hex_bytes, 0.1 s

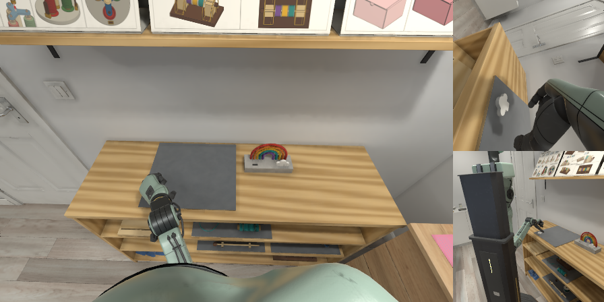R -250 711 421, 15 76 64, -83 -25 50, 46, tips 19 11 149, 20 101 150, 8 52 89, -13 49 79. Base. Head -40 49. Camera 789, 0 76 65, 100 0 0

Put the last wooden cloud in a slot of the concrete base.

8738687E47CD79E6BC9A0800800800800800800800800800800800800800800800800800
